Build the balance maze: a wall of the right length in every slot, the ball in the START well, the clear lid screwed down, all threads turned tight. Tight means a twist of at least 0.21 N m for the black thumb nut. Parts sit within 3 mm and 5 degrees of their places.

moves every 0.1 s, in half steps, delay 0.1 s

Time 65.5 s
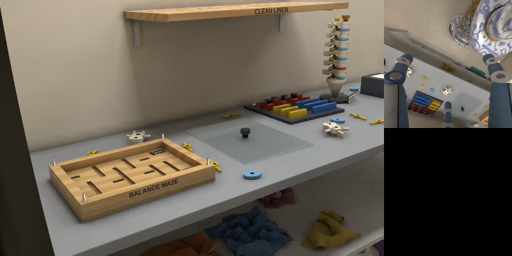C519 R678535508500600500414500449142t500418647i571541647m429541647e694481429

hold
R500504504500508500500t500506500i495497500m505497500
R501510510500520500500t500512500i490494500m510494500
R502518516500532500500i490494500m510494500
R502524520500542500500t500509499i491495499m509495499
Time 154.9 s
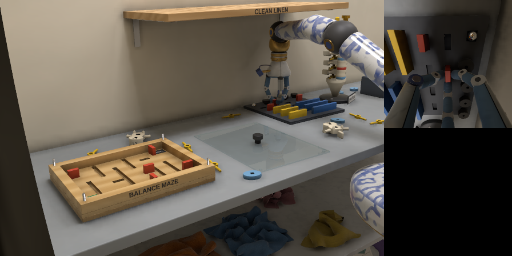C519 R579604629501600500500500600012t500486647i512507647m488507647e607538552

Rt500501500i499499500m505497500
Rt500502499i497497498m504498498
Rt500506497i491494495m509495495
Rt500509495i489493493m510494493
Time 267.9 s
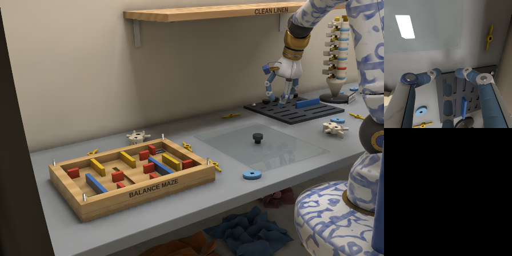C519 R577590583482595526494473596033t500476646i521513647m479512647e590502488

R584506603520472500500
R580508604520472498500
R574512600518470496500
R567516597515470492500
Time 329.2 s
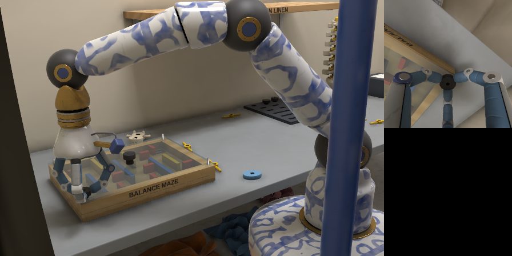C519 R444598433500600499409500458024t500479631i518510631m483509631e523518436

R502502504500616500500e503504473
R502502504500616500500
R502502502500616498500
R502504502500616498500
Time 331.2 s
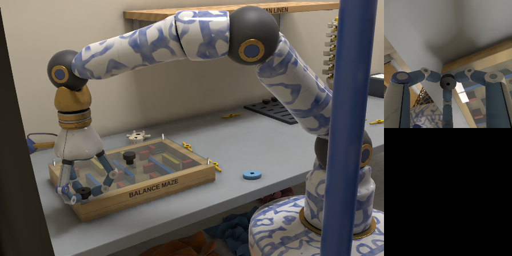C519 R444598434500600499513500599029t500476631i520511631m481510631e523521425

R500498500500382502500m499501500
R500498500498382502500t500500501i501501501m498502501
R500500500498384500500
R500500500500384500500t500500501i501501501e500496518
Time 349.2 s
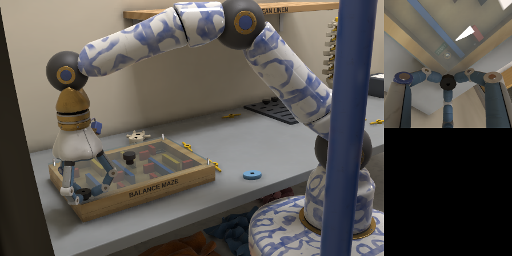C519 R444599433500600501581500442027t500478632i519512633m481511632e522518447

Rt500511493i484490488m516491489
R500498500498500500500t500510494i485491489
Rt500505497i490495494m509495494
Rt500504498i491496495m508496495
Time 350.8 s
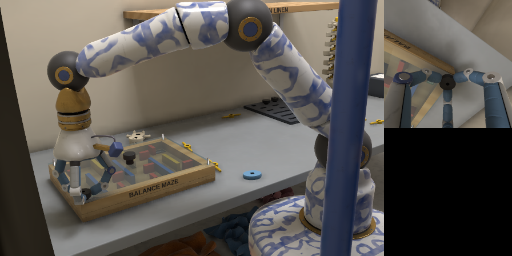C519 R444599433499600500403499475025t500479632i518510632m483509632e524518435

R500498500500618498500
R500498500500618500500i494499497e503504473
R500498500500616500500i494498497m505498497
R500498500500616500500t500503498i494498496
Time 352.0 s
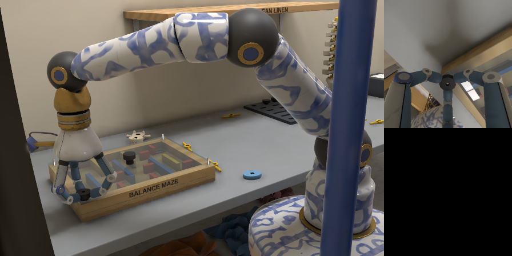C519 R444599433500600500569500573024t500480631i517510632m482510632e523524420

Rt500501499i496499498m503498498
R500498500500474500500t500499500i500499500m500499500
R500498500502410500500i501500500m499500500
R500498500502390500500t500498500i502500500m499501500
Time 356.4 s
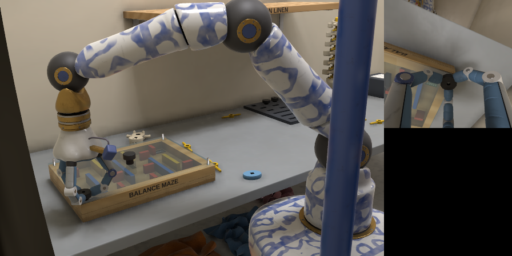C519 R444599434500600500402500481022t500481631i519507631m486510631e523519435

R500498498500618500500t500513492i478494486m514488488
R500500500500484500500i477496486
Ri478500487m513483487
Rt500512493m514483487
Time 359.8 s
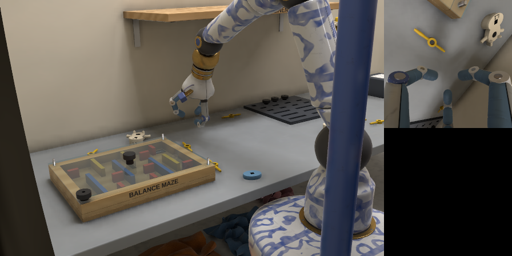C519 R500593547478591534458459581042t500471633i525514632m475514633e552503461

R531504575507514511500
R525502560505512508500
R514502535
R503500512502502502500
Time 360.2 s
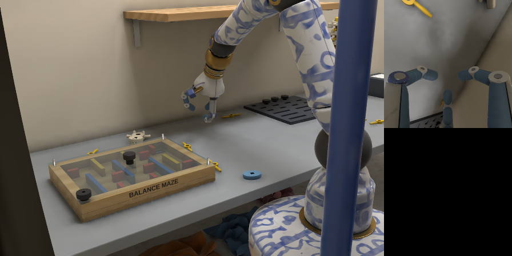C519 R506594560476589539468455583042t500471633i525514632m475514633e550505467

hold
hold
hold
B500496500
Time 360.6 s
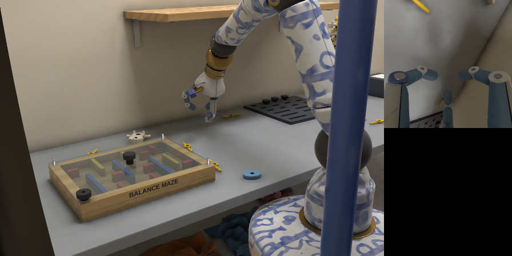C519 R506594560475588540468454583042t500471633i525514632m475514633e550505467

B500490500
B500483500
B500476500
B500469500
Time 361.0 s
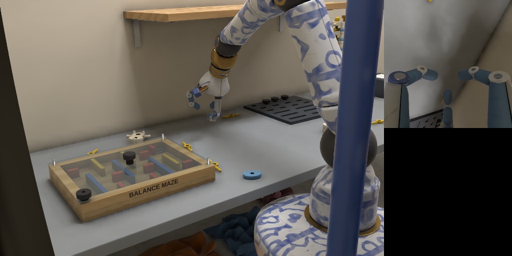C519 R512594564476588540468454583042t500471633i525514632m475514633e556505470

B500463500
B500457500
B500452500
B500448500
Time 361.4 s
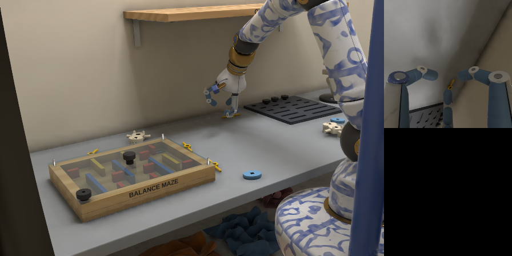C519 R530594575475588540468454583042t500471633i525514632m475514633e572505480

B500445500
B500442499
B501439499
B501438500
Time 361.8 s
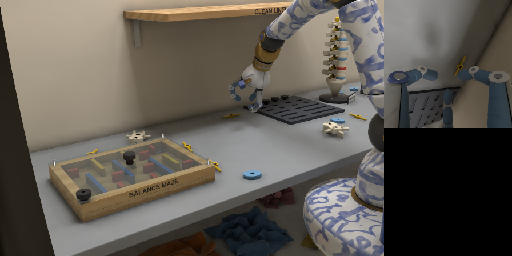C519 R552594589475588540468454583042t500471633i525514632m475514633e593505494

B500438500
B500439500
B500440500
B500442500
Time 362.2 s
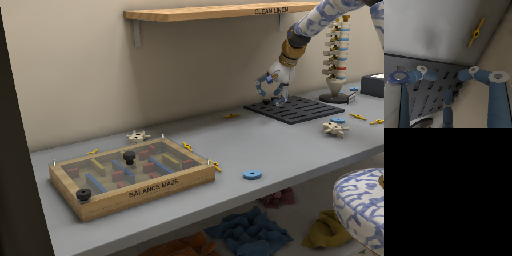C519 R575594603475589540468454583042t500471633i525514632m475514633e616505508

B500445500
B500450500
B500455500
B500459500
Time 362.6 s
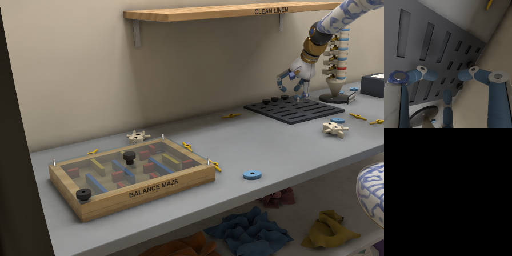C519 R591594613475588540468454583042t500471633i525514632m475514633e635505520

B500465500
B500472500
B500478500
B500485500
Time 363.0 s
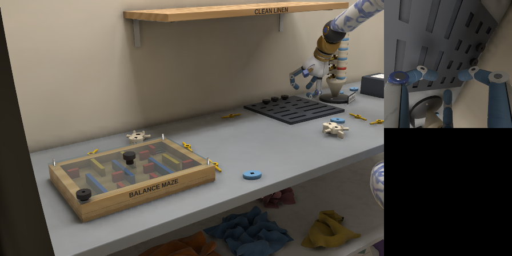C519 R602594620475588540468454583042t500471633i525514632m475514633e646505527

B500493500
hold
hold
hold
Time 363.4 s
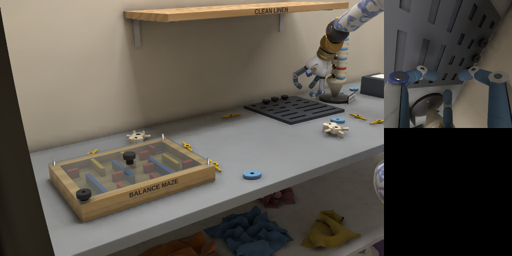C519 R604594621475588540468454583042t500471633i525514632m475514633e648505528

R487502510495500511500
R470504519488500521500
R457506531481496530500
R446508538478492535500
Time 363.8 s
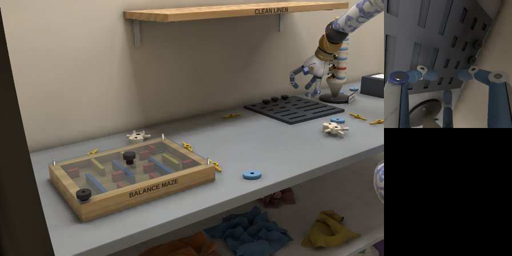C519 R598595624463587532474457587042t500471633i525514632m475514633e647507535

R439510551476486533500
R436510560473478527500
R447508562476472515500
R464508558482470498500
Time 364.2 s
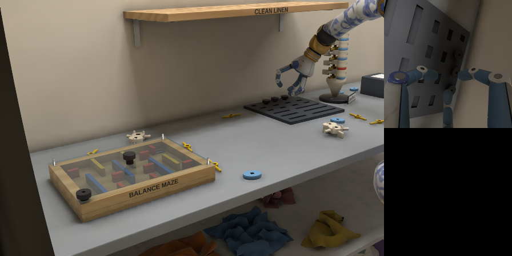C519 R584597636446584508467470590042t500471633i525514632m475514633e641520556

R486506550490478479500
R503506542494488464500
R513506529499500458500
R519510522503510457500
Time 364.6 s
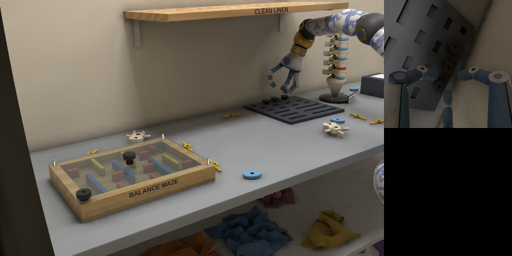C519 R585599645467595498453485587042t500471633i525514632m475514633e634538569

R518510516506514463500
R518510514509514469500
R515508510507512475500
R511506507506512481500
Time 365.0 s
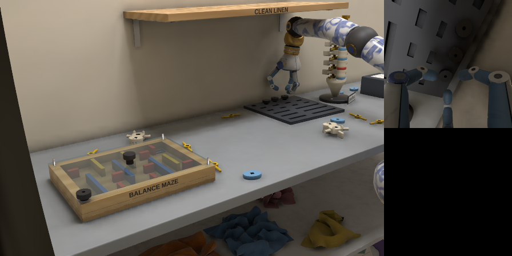C519 R589601648491599505460492591042t500471633i525514632m475514633e629546571

hold
R502500500502502496500
hold
hold
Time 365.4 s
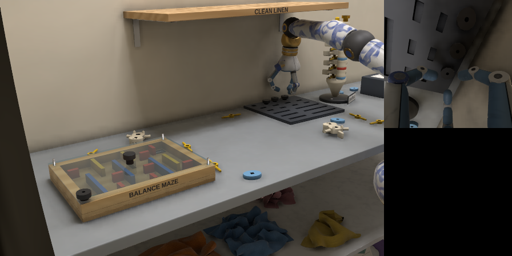C519 R590601649496600507462492592042t500471633i525514632m475514633e628548571

R496512498
R492526497498500500500t500504500i498499500m503499500
R494532497498500498500t500506500i496498500m505498500
R498528498498500498500i496498500
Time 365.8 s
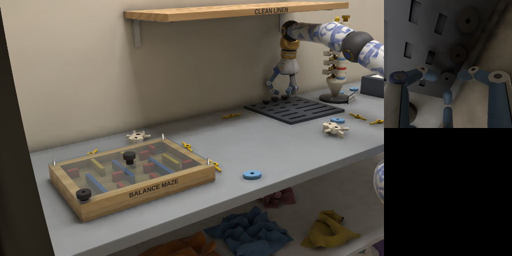C519 R589606648497600506462493592037t500474633i524514632m477513633e627549571

R500514498t500504500i496498500m505497500
Rt500503500i496498500m505497500
Ri496498500m505497500
Rt500503500i496498500m505497500
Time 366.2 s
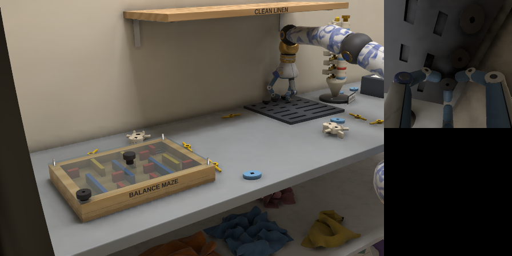C519 R589608648497600505462494592027t500478633i519511632m482511633e626550571

Rt500498499i496498500m500500499
Rt500500499i498499499m503498498
Rt500504497i495497496m507496495
Rt500506497i494496495m509495494
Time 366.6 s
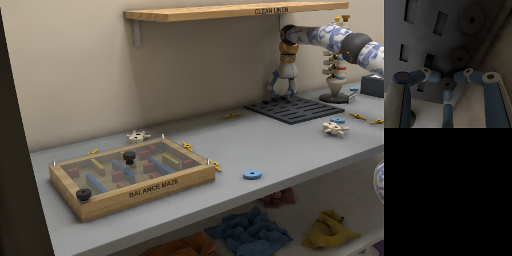C519 R589608648497600505462494592025t500478632i517510632m483510632e627550571

R500496500m508495495
R500476500502500502500
R500458500504498502500
R497456494508494495500m507496496
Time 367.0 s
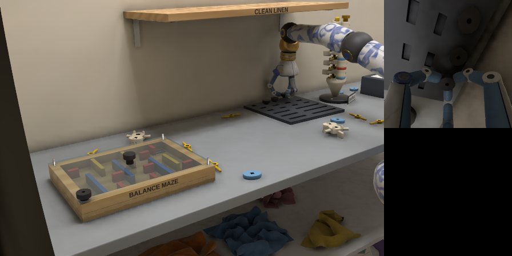C519 R589602648497600507461492592024t500478632i517509631m484509632e627548571

R493468489513488487500
R485478477515480476500
R476486466516472466500t500505498i493497497m507495496
R462488450517458456500t500506497i492497496m508494495
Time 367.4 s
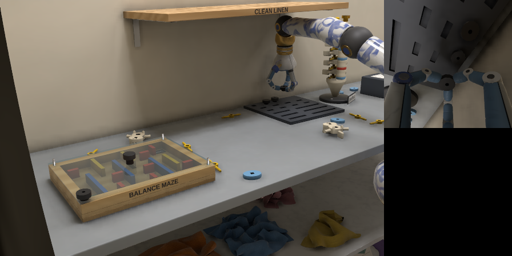C519 R586598644511598518447491584024t500478632i517509631m484510632e621544563

R452486433512444448500t500507496i491496495m509494494e435504425
R447484419502432449500m510494494e442504428
R442486412489426455500e459502436
R443488408479422460500
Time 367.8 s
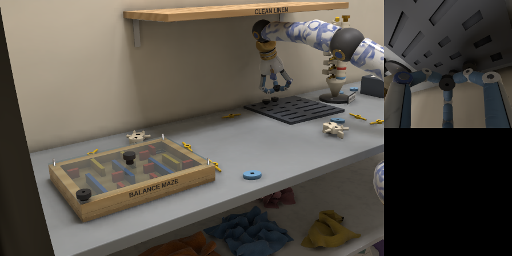C519 R576594628532590531414514548023t500479632i517509631m484509632e609543547

R445494408474420463500
R448498409472420465500
R447502407472422467500
R447504401475420471500
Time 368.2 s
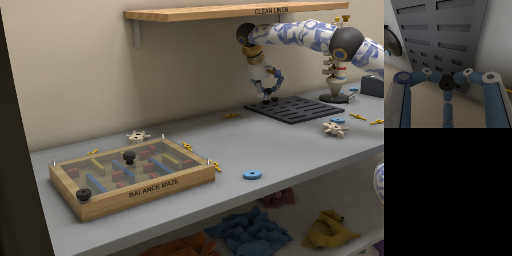C519 R564594608536587534410542486023t500479632i517509631m484509632e605541536

R446504397477418474500
R448504393477416478500
R449504391480414484500
R451502389481414490500e529448434
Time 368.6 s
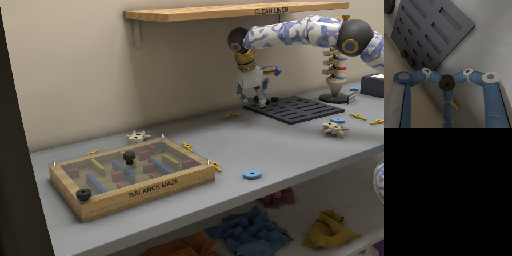C519 R551595585526588540447548430023t500479632i517509631m484509632e607533521

R453500389479414494500
R454498396478414498500
R457496404476416501500i491495495m509493494
R460496414478424502500
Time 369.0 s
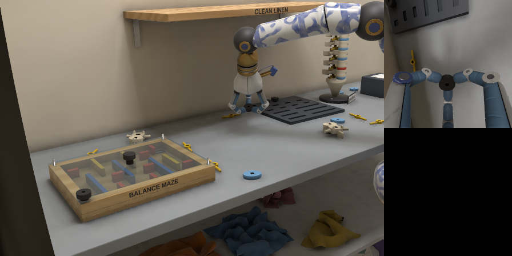C519 R541595561503593535504535407023t500479632i517509631m484509632e615523514

R464496428482432504500
R471496441487444506500
R479498454489456505500
R487498475494474503500
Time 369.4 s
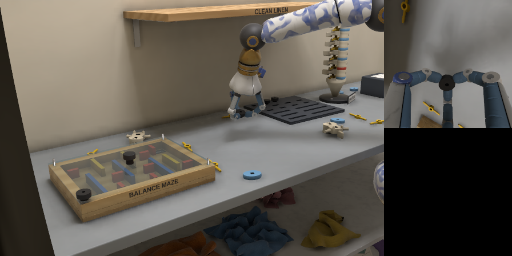C519 R533595547488596524544527414023t500479632i517509631m484509632e619519515

hold
R500500500498500502500t500506497i493496496m508494495
Rt500505498i495497497m506495497
hold
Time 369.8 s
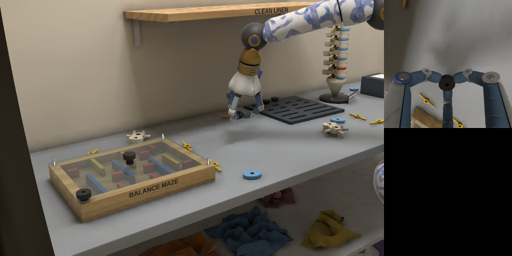C519 R533595546486596522547526416024t500478632i517509631m483509632e620518515

hold
Rm507495496 B500504500
B500511500
B500519500
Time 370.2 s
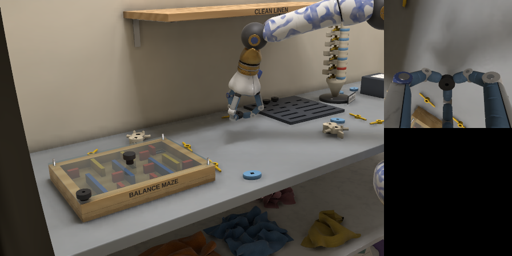C519 R531594545486596522547526416024t500478632i517509631m483509633e618518514

B500526500
B500532500
B500537501
B500541501
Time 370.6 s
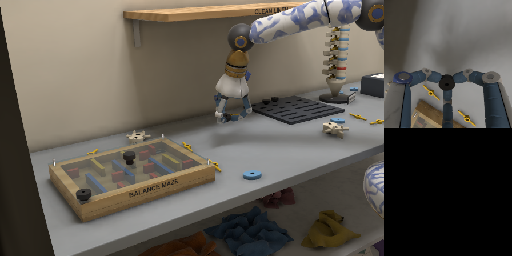C519 R517595536486597522547526416024t500478632i517509631m483509633e606518507

B500544500
B501546500
B501546501
B500545501
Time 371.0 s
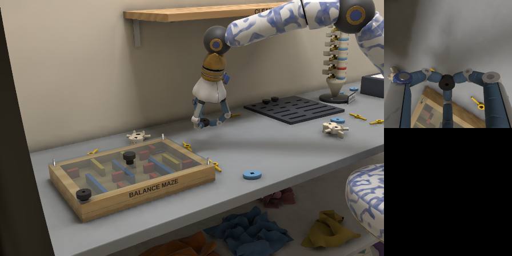C519 R502595527486597522547526416024t500478632i517509631m483509633e589518496

B500542500
B500537500
B500532500
B500526500
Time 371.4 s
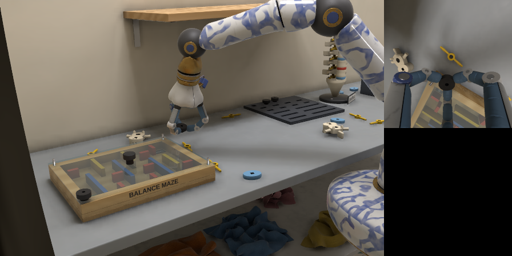C519 R488595518486596522547526416024t500478632i517509631m483509633e575518488

B500518500
B500510500
hold
hold
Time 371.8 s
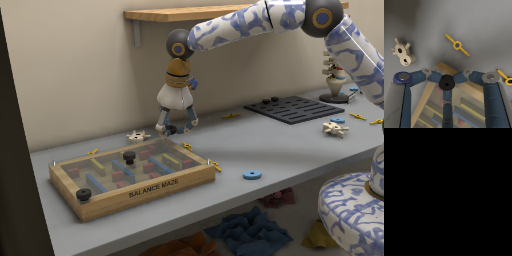C519 R484595515486596522547526416024t500478632i517509631m483509633e571518485

hold
R491498507499502490500
R482496516496502480500
R476500523491502477500t500506497m508494495
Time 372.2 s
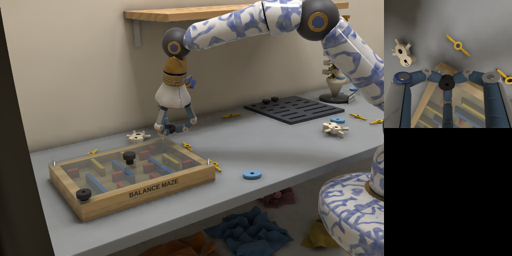C519 R482594517493598521548522415024t500478632i517509631m483509633e565523487

R479500525489504477500i494496496m509494494
R482502522488502481500t500507496i493496496m510493493
R488504519488500487500t500508496i492495496
R497502512
